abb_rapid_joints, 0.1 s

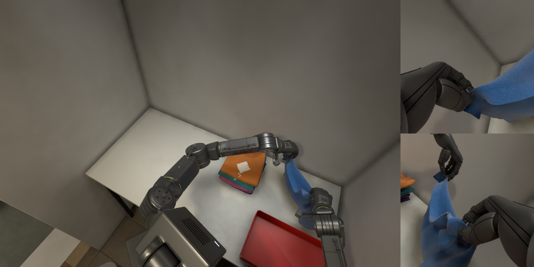R joints 75 25 -75 87 51 -43 29, 640 26 230, 28 24 -93, 72 59 37, 2, tips 16 35 103, 19 50 106, 3 49 105, -11 43 102, -23 44 92. L joints 59 38 -45 84 46 -57 19, 693 213 230, 30 -8 -95, -92 24 -31, 0, tips 15 -37 102, 18 -50 106, 4 -48 105, -10 -44 102, -23 -45 92. Torso joints 735. Base. Camera 92 -73 1069, 27 56 -78, 89 -45 -1
T_ROB_R: MoveAbsJ [75.3,25.5,-75.2,87.3,51.2,-42.9,29.4], vmax, fine, tool0;
T_ROB_R: g_MoveTo 2.2;
T_ROB_R: Set_thumb [15.9,34.6,102.8];
T_ROB_R: Set_index [18.8,49.8,105.6];
T_ROB_R: Set_middle [3.4,49.1,105.5];
T_ROB_R: Set_ring [-10.8,43.1,102.1];
T_ROB_R: Set_little [-23.2,44.1,92.0];
T_ROB_L: MoveAbsJ [59.3,38.0,-44.7,83.9,45.6,-57.3,18.5], vmax, fine, tool0;
T_ROB_L: g_MoveTo 0.0;
T_ROB_L: Set_thumb [14.5,-36.6,102.0];
T_ROB_L: Set_index [18.4,-49.6,105.6];
T_ROB_L: Set_middle [3.7,-47.8,104.6];
T_ROB_L: Set_ring [-10.1,-43.5,101.8];
T_ROB_L: Set_little [-23.2,-44.6,92.0];
Set_torso [734.9];
Set_base [0.0,0.0,0.0];

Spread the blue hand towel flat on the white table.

T_ROB_R: MoveAbsJ [75.8,25.6,-74.9,87.5,51.7,-43.5,29.2], vmax, fine, tool0;
T_ROB_R: g_MoveTo 0.4;
T_ROB_R: Set_thumb [15.1,50.9,95.7];
T_ROB_R: Set_index [17.3,37.0,100.6];
T_ROB_R: Set_middle [3.8,42.1,102.1];
T_ROB_R: Set_ring [-10.7,42.5,101.8];
T_ROB_L: MoveAbsJ [60.0,38.0,-44.7,83.8,46.0,-57.8,18.4], vmax, fine, tool0;
T_ROB_L: g_MoveTo 0.6;
T_ROB_L: Set_thumb [14.8,-50.5,95.6];
T_ROB_L: Set_index [17.0,-37.2,100.8];
T_ROB_L: Set_middle [4.1,-43.3,102.9];
T_ROB_L: Set_ring [-10.1,-43.9,101.8];
T_ROB_L: Set_little [-23.1,-44.6,92.0];
Set_torso [759.6];
